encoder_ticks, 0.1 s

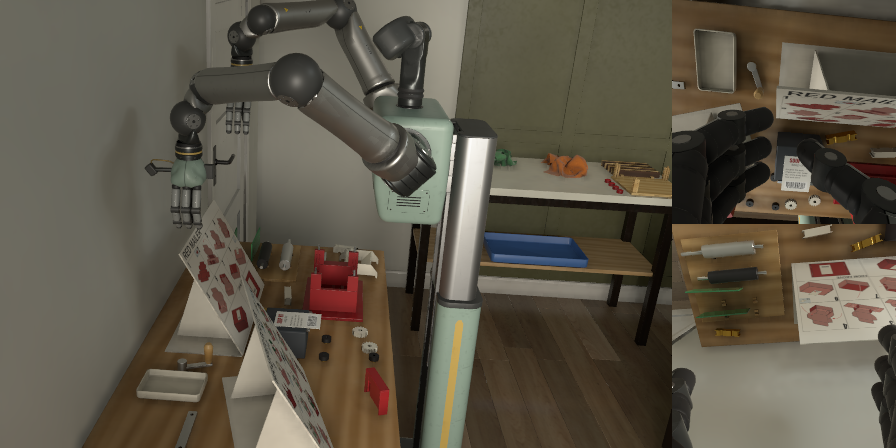R joints 153 23 -131 98 -74 54 61, 500 -180 486, 0 0 -100, 0 100 0, 126, tips 0 -75 145, 23 74 147, 0 74 147, -23 74 147. L joints 134 32 -130 97 -72 34 -122, 554 237 349, -1 0 -100, 0 -100 0, 18, tips 0 19 145, 23 -17 147, 0 -17 147, -23 -17 147. Torso joints 809. Base. Camera 222 1708 909, 0 -94 -35, -100 -2 6
3785,2306,553,3164,1204,2658,2747,126,0,-75,145,23,74,147,0,74,147,-23,74,147,3572,2407,564,3151,1232,2440,656,18,0,19,145,23,-17,147,0,-17,147,-23,-17,147,809,0,0,2048

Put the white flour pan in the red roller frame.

3787,2307,553,3166,1204,2658,2748,126,0,-75,145,23,74,147,0,74,147,-23,74,147,3544,2459,534,3174,1258,2385,628,18,0,19,146,23,-17,147,0,-17,147,-23,-17,147,809,0,0,2048
